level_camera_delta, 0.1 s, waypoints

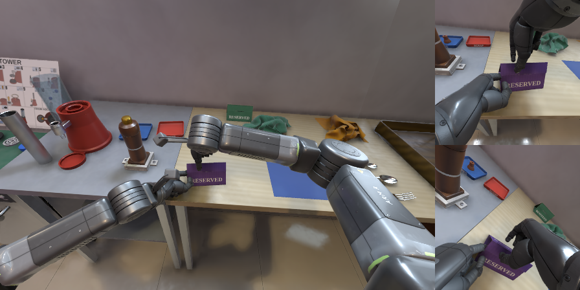R -40 432 415, 0 100 0, -10 0 100, 16, tips 15 26 124, 15 69 125, 7 44 74, -10 40 66, -21 39 60. L -57 494 340, 64 76 10, 22 -6 -97, 0, tips 32 -78 94, 29 -110 121, 5 -40 64, -10 -37 59, -21 -38 55. Base. Camera 1279, 3 65 76, 100 -5 0

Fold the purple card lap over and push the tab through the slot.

R501505498498500500499t501500500i501500501m499500500l500500500 L500508497496500500500t500499500i494506502m500500500r500500500l500499500
